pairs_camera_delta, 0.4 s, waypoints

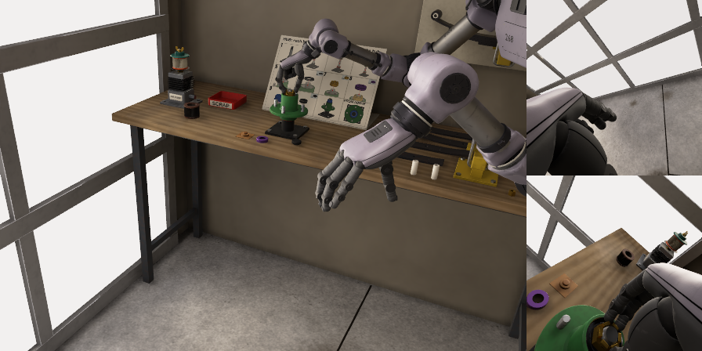R 88 -291 1702, -4 90 44, -95 -17 25, 21, tips 2 28 123, 22 64 125, 5 64 125, -12 42 56, -28 39 51. L 155 33 826, -4 90 44, 99 -2 12, 96, tips 15 12 123, 26 -105 124, 5 -106 125, -16 -106 122, -40 -102 103. Base. Camera 644, 4 -90 -44

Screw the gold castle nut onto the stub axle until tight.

R: position x=+0 y=-12 z=-8 rotation rx=-0.1 ry=+1.5 rz=+0.3 grip=+3 thumb thumb_x=-1 thumb_y=-2 thumb_z=-1 index index_x=+0 index_y=+2 index_z=-1 middle middle_x=+0 middle_y=+3 middle_z=-1 ring ring_x=+0 ring_y=-1 ring_z=+1 little little_x=+0 little_y=-1 little_z=+0 | L: position x=+0 y=+0 z=+0 | base forward=+0 left=+0 turn_left=+0.0
